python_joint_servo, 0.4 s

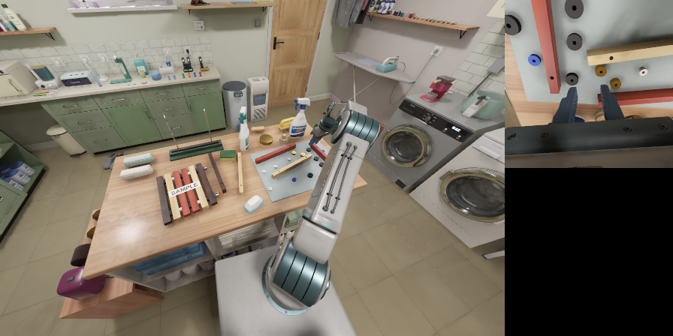R joints 45 56 15 61 0 57 -55, 635 -384 116, 22 10 -97, -30 95 3, 33. Torso joints 596. Base. Head -14 48. Camera 0 131 725, 65 -16 -74, -24 -97 0
arm.servo_j([0.785, 0.978, 0.259, 1.058, 0.006, 1.004, -0.954])
arm.gripper.move(0.033)
torso.move(0.596)
base.move(0.000, 0.000, 0.000)
head.move(-0.245, 0.838)

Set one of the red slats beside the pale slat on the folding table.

arm.servo_j([0.739, 1.132, 0.115, 0.741, -0.090, 1.269, -0.843])
